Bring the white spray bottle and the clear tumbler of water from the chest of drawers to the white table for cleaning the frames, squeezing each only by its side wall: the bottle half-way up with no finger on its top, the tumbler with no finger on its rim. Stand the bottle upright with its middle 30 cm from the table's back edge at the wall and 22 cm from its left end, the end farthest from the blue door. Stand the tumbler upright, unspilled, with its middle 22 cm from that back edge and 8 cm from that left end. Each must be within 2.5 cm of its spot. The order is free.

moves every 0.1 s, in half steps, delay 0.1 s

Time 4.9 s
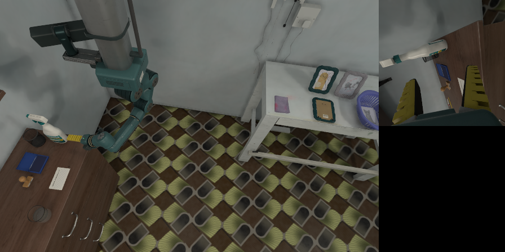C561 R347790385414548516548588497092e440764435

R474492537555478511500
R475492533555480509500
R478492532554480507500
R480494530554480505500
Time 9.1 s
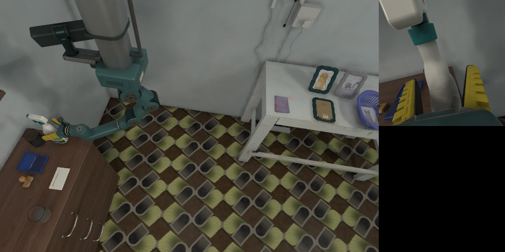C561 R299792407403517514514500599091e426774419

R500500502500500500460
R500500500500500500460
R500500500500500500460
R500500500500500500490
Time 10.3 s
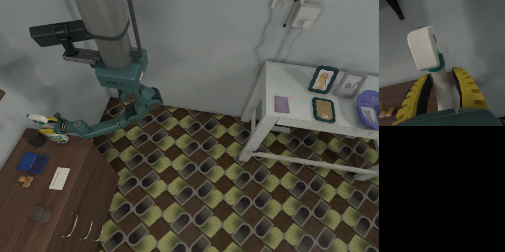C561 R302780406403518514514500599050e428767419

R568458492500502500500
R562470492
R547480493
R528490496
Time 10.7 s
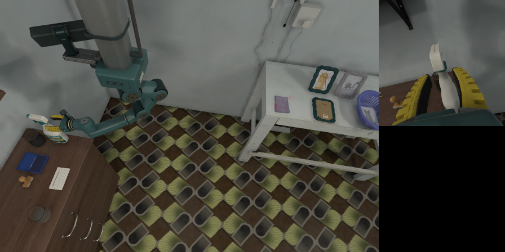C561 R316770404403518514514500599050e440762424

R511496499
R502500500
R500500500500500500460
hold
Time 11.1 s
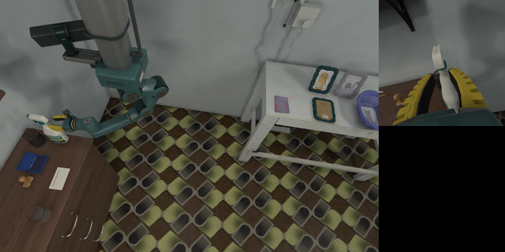C561 R319768404403517515515500599028e442761426

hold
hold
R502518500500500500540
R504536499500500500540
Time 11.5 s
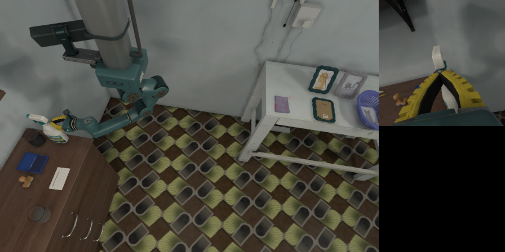C561 R319768404403518514515500599000e442761426

R506548499500500500540
R506550499500500500540
R506552499500500500540
R504552499500500500540
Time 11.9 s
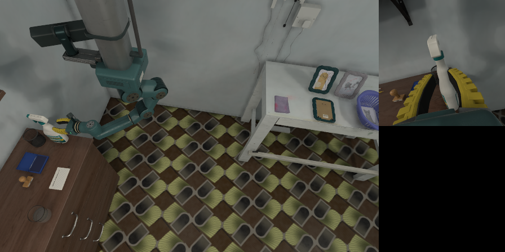C561 R320778404403518515515500599037e443765426

R494550501500498500540
R481544503500498500528
R466530506500500500500
R455518506
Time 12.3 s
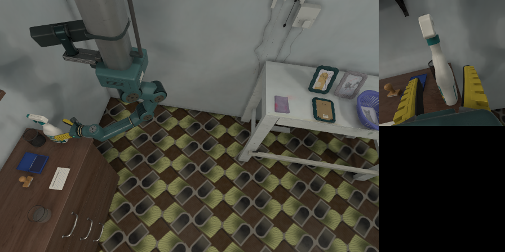C561 R319788404403517514514500599091e442770425

R451510506
R451506508
R453504507
R455502506
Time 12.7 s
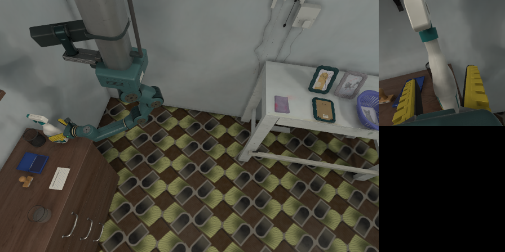C561 R308791406403517515515500599092e433773421

R466504506
R476502504
R487502501
hold
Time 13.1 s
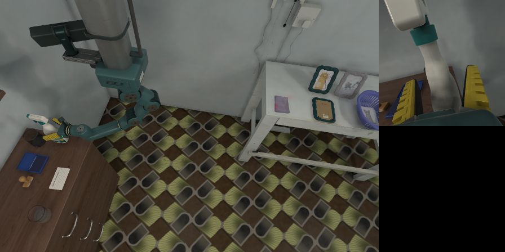C561 R300792407403517514515500599092e427774419

hold
hold
hold
R500500500500500500460
R500500500500500500460
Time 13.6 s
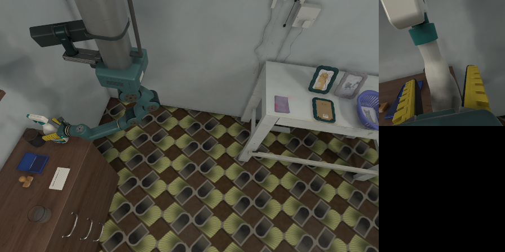C561 R300792407403517514515500599092e426774419

R500500500500500500460
R500498500500500500460
R500500500500500500460
R500500500500500500460
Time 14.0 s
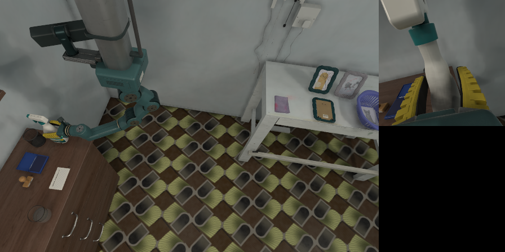C561 R300792407403517514515500599059e426774419

R500502502500500500490
R500502502500500500490
R500498502500500500490
R500484502500500500490
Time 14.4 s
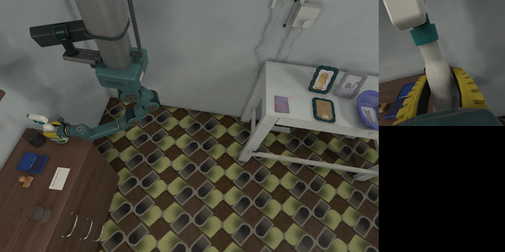C561 R300792407403517514514500599048e426774419

R500466500
R502440499
R507428496
R530426495
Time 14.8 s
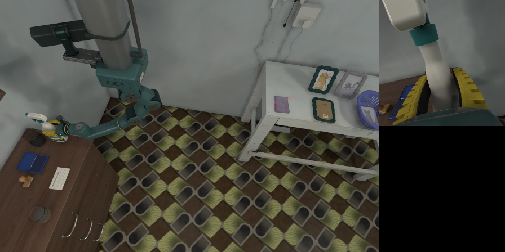C561 R301786407403518514514500599048e427770419

R551430492e546476515
R564444491e552492523
R564458489
R554470491
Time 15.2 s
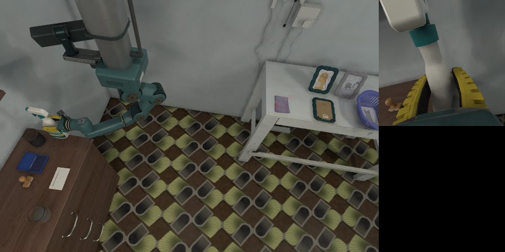C561 R311773405403518514514500599048e436765422

R536478495
R517488498
hold
hold
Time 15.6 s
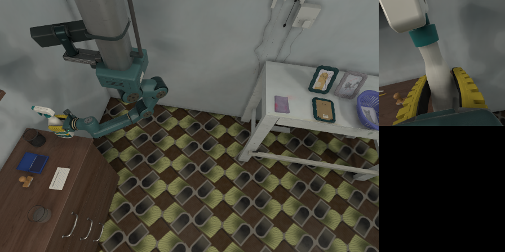C561 R320769404403518514514500599048e443763426

R498496500
hold
B499500499
B498500495
B496500490
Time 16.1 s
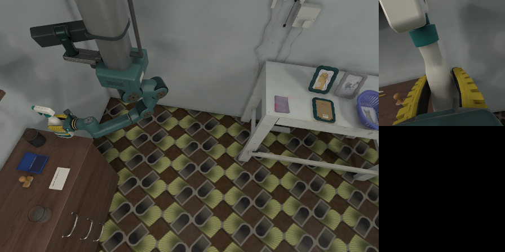C561 R320768404403517515515500599048e443763426

B493500485
B490500480
B488500475
B486499470
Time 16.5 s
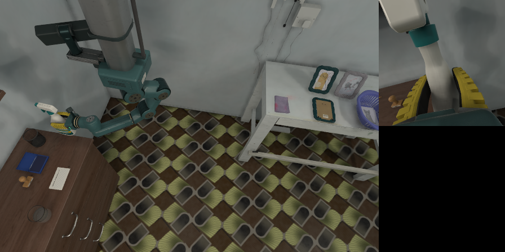C561 R323768409403517519520500598048e446763425

B482498465
B479498460
B476498455
B472496451
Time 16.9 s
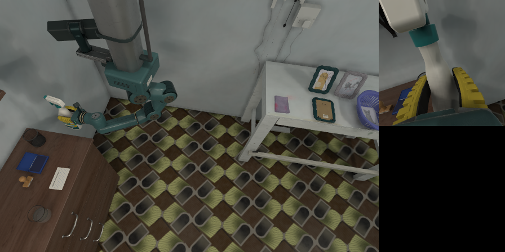C561 R330768421406517530531500595048e454763423

B468494447
B465492444
B462489440
R500496500 B459486436
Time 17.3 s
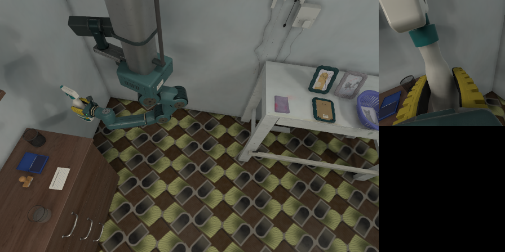C561 R347768437413517545546500589048e468763418

B455483433
B452480430
B450475427
B449470425
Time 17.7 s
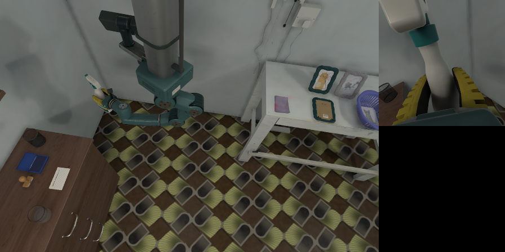C561 R375768456424517563564500577048e489763412

B447466423
B447461421
B448456420
B449452419
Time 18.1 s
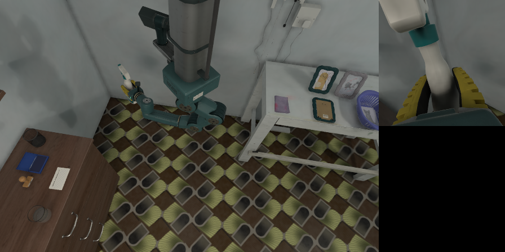C561 R417768476441517579580500560048e516763405

B450447417
B453443417
B457440417
B461438417
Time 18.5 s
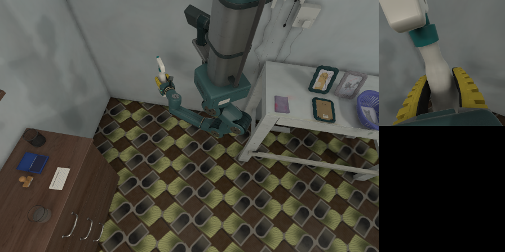C561 R469768491463517591593500537048e546763397

B465436417
B470435418
B476435420
B480436421
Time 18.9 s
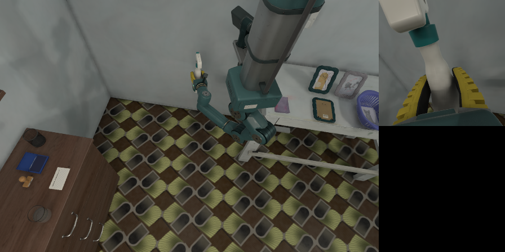C561 R526768501487517598599500513048e576763389

B484437422
B489439424
B493442427
B497446430
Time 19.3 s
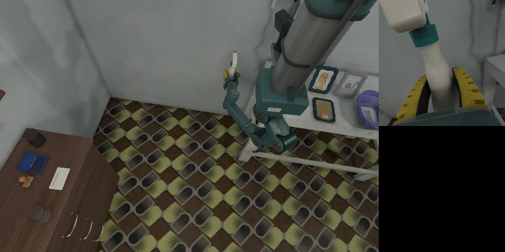C561 R579768504511517598599500489048e602763382

B500450433
B502454436
B504458439
B506462442
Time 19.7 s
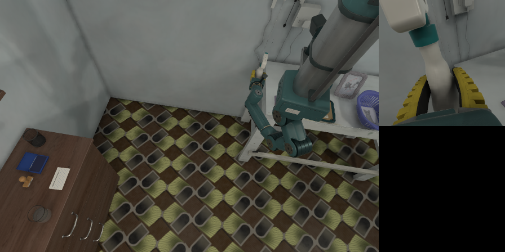C561 R624768502531517594595500469048e622763377

B507466447
B507470451
B507474455
B508478459
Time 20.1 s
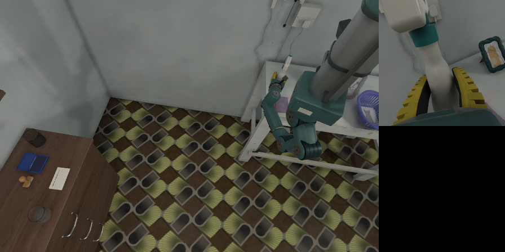C561 R657768497545517587589500454048e636763374

B507482464
B506485469
B505487474
B504490479
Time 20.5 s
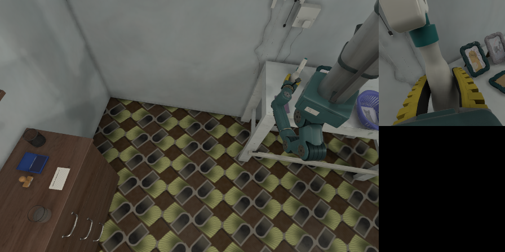C561 R676768493554517582583500445048e643763373

B504493484
B503495489
B501497495
hold
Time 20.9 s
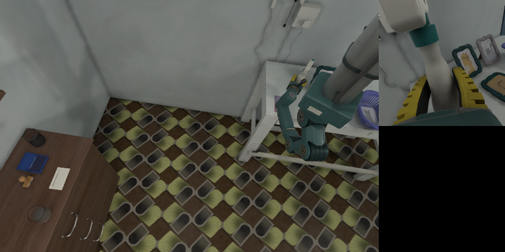C561 R685768491558517580581500441048e647763372

hold
hold
hold
R516502510500502500500
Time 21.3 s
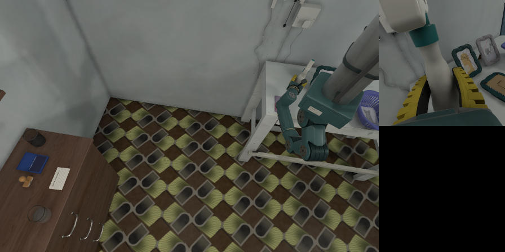C561 R684768491558517580581500441048e647763372

R534508521500506500500
R552512531500508500500
R559518535500508500500
R563528536500510500500
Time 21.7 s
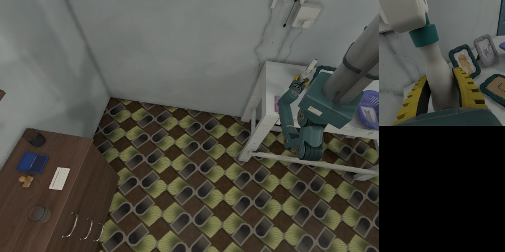C561 R693771496562517577578500437048e646765378

R561536536500510502500
R545542526500506502500
R527542515500504500500
R511538505
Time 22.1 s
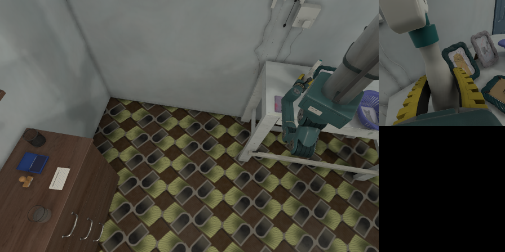C561 R705780503566517573574500433048e648769389

R503526503
R500512500
hold
R500498502
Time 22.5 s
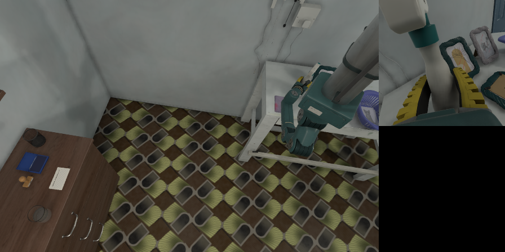C561 R705785503567517573574500432048e648772390

hold
hold
R502500500
R502504500
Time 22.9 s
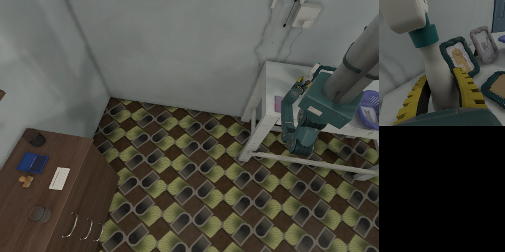C561 R705785503566517573574500433048e648773390

R500506500
R500506500
R500510500
R500498500
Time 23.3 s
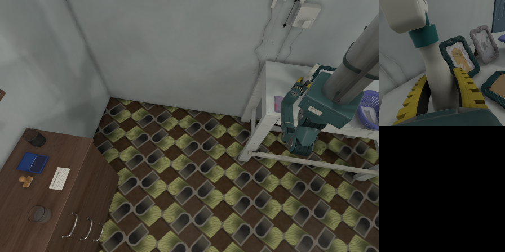C561 R706786503567517573574500433048e648773390

hold
hold
hold
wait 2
R500498502500500500540
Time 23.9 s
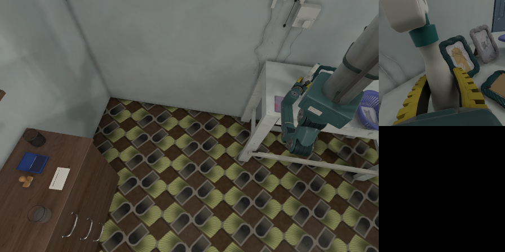C561 R705786503566518573574500433048e648773390

R500498502500500500540
R500502500500500500540
R499504498500500500531
hold
